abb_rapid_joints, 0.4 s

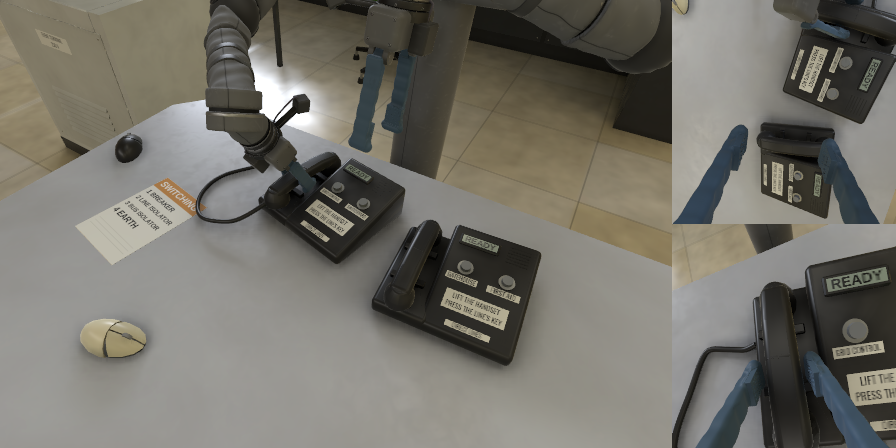R joints 53 21 -60 68 133 -141 -64, 478 -135 61, -52 10 -85, 31 95 -8, 45. L joints 71 21 -62 99 114 -134 17, 559 54 270, 20 -5 -98, -97 17 -20, 80. Camera 1063 217 604, -64 -29 -71, -42 91 1
T_ROB_R: MoveAbsJ [53.2,20.7,-60.4,67.6,133.2,-141.1,-63.8], vmax, fine, tool0;
T_ROB_R: g_MoveTo 44.8;
T_ROB_L: MoveAbsJ [71.1,21.2,-62.2,98.9,114.3,-134.1,17.1], vmax, fine, tool0;
T_ROB_L: g_MoveTo 80.0;

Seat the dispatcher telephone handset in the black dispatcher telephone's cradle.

T_ROB_R: MoveAbsJ [63.7,24.1,-68.5,72.1,146.4,-141.4,-57.7], vmax, fine, tool0;
